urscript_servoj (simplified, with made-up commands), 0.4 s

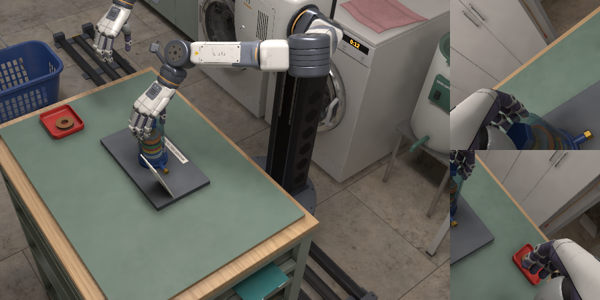R joints 101 46 -82 111 -104 76 -132, 548 -123 1115, 0 1 -100, 94 34 0, 66, tips 15 6 124, 21 87 125, 4 88 126, -12 88 122, -28 90 109. L joints 121 36 -120 103 76 -62 75, 606 153 1061, -1 1 -100, -100 -6 1, 66, tips 17 -8 125, 22 -88 126, 4 -89 126, -13 -83 122, -28 -85 109. Torso joints 691. Base. Camera 1100 1122 2024, -44 -57 -70, -81 59 3
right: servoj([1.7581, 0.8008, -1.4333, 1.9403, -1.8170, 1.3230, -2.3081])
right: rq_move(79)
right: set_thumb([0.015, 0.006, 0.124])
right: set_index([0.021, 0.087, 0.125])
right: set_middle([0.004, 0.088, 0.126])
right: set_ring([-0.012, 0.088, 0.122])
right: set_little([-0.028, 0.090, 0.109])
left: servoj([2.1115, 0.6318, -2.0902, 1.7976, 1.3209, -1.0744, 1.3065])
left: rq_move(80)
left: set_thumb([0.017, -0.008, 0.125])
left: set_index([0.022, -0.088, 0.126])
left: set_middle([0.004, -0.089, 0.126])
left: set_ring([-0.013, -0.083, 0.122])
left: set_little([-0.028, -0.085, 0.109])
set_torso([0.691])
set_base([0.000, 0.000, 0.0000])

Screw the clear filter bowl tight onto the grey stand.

right: servoj([1.7577, 0.8006, -1.4338, 1.9393, -1.8171, 1.3230, -2.3089])
right: rq_move(80)
right: set_index([0.021, 0.088, 0.125])
right: set_middle([0.004, 0.088, 0.125])
right: set_ring([-0.012, 0.087, 0.122])
right: set_little([-0.027, 0.089, 0.109])
left: servoj([1.9871, 0.7877, -1.9568, 1.7015, 1.6792, -0.8258, 0.2765])
left: rq_move(120)
left: set_thumb([0.016, -0.031, 0.122])
left: set_index([0.021, -0.076, 0.126])
left: set_middle([0.005, -0.079, 0.125])
